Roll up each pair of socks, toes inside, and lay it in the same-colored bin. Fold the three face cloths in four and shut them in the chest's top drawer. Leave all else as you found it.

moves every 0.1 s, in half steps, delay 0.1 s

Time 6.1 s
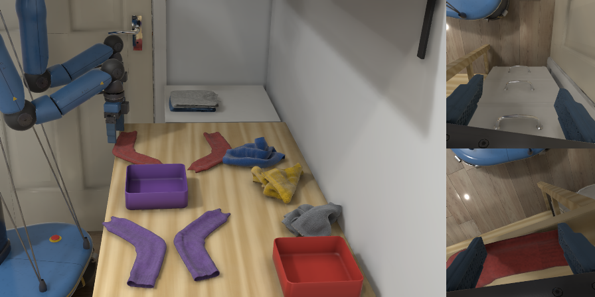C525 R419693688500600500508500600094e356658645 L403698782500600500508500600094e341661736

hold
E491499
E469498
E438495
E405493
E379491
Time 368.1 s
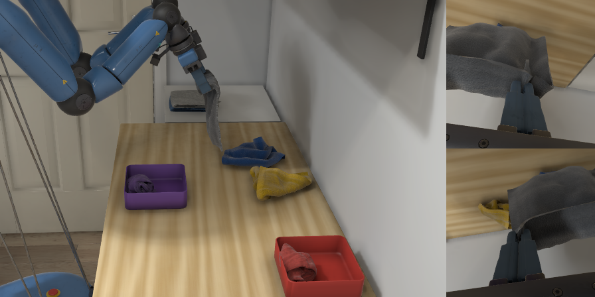C525 R496628633547588506488500599005e414618591 L490628673546588505488501599003e400625669

B496547502
B497543501
B497540500
B498535500
B498530501
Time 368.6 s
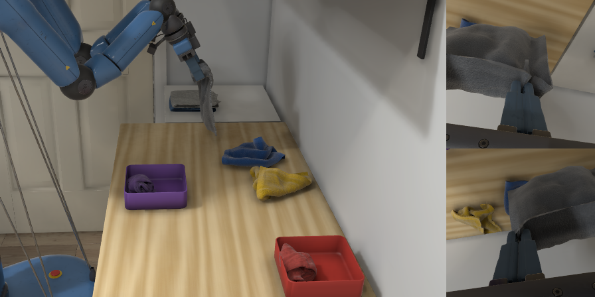C525 R490628658547588506487500599005e409618614 L485628698546588505488501599003e395625692

B498525501
B498520500
B499514500
B500508500
hold
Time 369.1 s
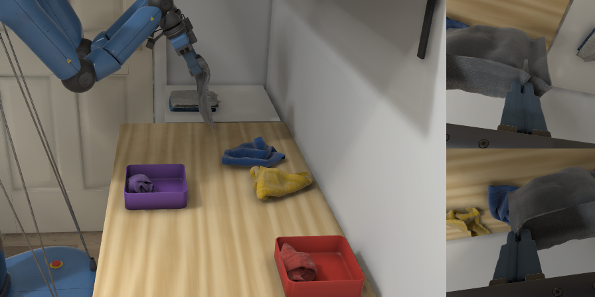C525 R488628669547588506487500599005e408618623 L483628709547588505488501599003e393625701

hold
hold
hold
hold
hold
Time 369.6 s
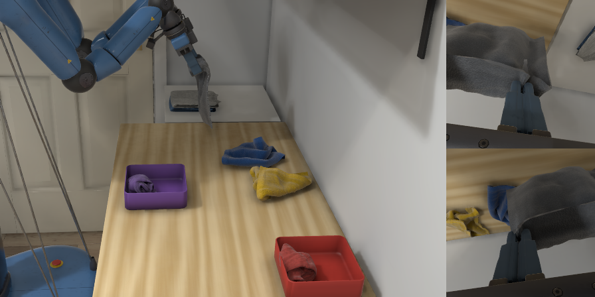C525 R489628669547588506487500599005e408618624 L483628709546588505488500599003e393625702

hold
hold
hold
hold
hold
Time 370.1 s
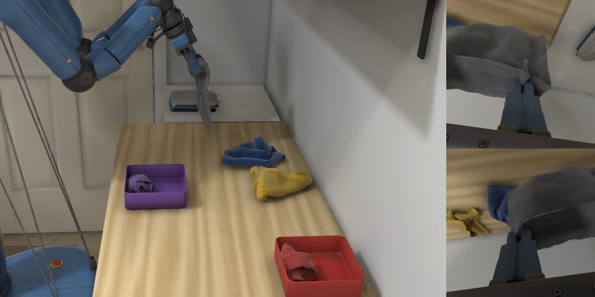C525 R488628669547588506487500599005e408618624 L483628710546588505488501599003e393625702

hold
hold
hold
L500500500500500500510
L500500500500500500504
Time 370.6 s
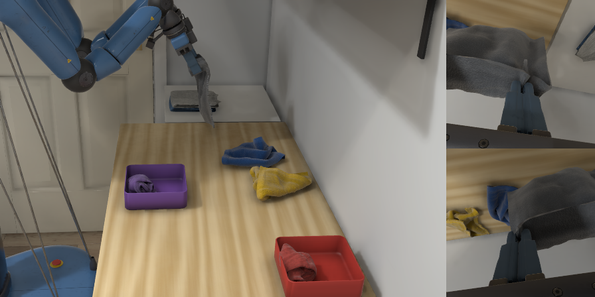C525 R488628669547588506487500599005e408618624 L483628710546588505488501599003e393625702

L500498500500500500511
hold
hold
L498500500
L498500500500500500510
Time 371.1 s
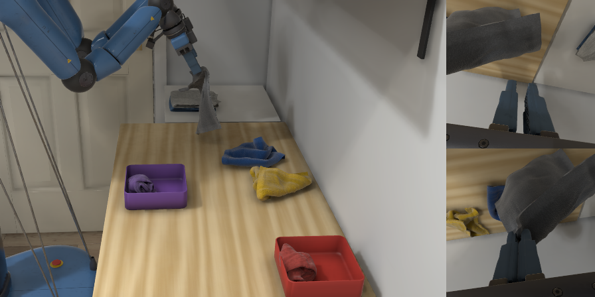C525 R488628669547588506487500599005e408618624 L483628710546588505488501599014e393625702

hold
hold
hold
L500500500500500500507
L498500502
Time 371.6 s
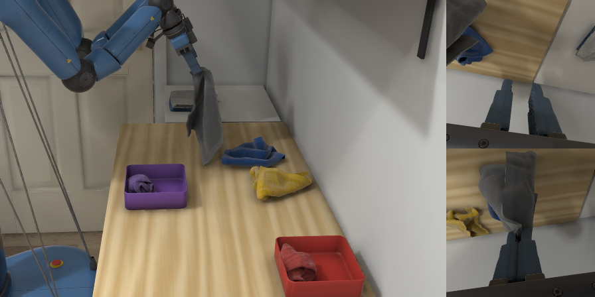C525 R488628669547588506487500599005e408618624 L483628710546588505488501599030e393625702

L491500509500500500503
L477502521
L467506526
R498500500 L461510521502502502500
R494504497 L456520513501506504503
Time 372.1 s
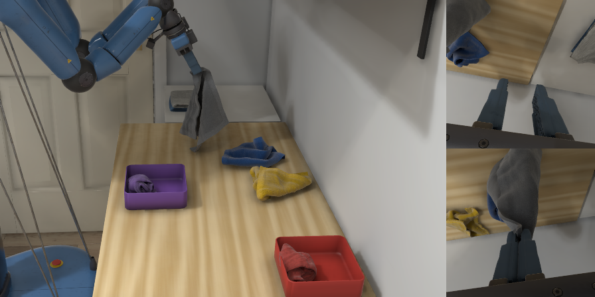C525 R488628669547588506487500599005e408618624 L479628713546588505488501599034e390627703

R489512493498500502500 L449538502503508506500
R483522490498498504500 L442556497505510509500
R477530487498498504500 L440568495505512509500
R474534483 L442568495503512508500
R470536482498498504500 L448560496503510508500
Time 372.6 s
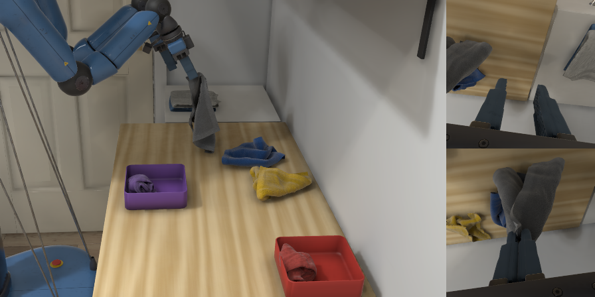C525 R484634667545589505486501599005e403622620 L463643714541591504497497600037e370632702

R470536482497498506500 L458550497503508508500
R470536478497496510500 L466542496501504508500
R471538476497494512500 L470536494499500508500
R467540472497494512500 L472532495499500508500
R463544469497496512500 L475528493501500508500
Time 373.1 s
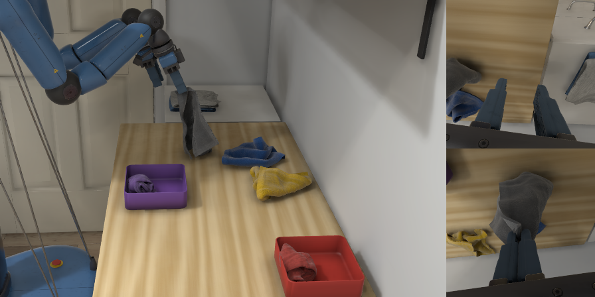C525 R476644661538593504483503598005e396626614 L452655713534594503502496600037e360634700

R462546467497494512500 L477526491499500508500
R460546465497494512500 L479522491499500508500
R459548461497496512500 L483518492499500508500
R462546463497496510500 L489514493499500508500
R471536470497496508500 L495508493499500506500
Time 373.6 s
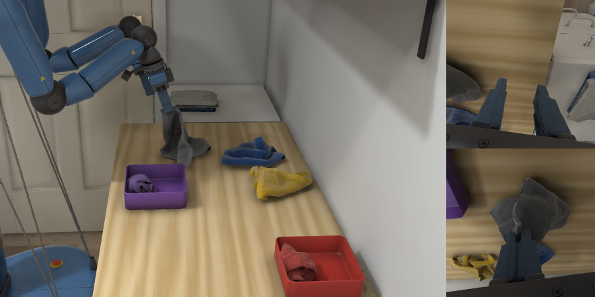C525 R465657651527596503478503597005e387631606 L447662711526596503503496600037e357634700

R480522481499496506500 L499502496500500504500
R491510491 L500500498
R498502498
hold
hold
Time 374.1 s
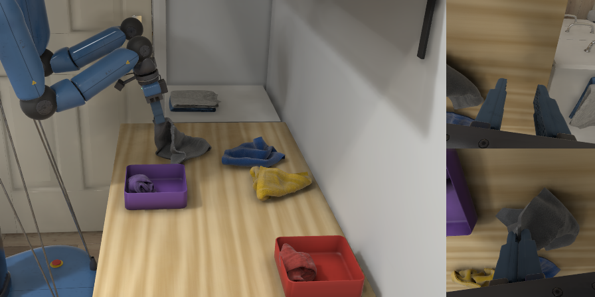C525 R461662648524597503476503597005e385631604 L446663710524597503503497600037e358634700

hold
hold
hold
hold
hold
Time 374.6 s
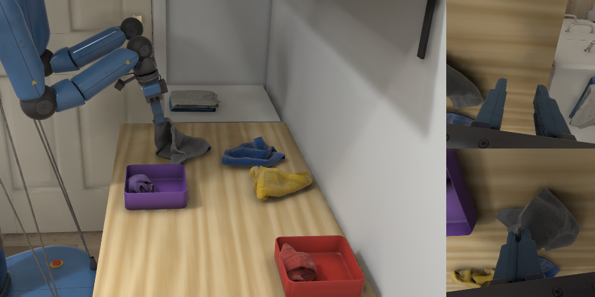C525 R461662648524597503476503597005e385631604 L446662710524597503503497600037e358634700

hold
hold
hold
hold
hold
R505486505500502496500 L504504497499506496500
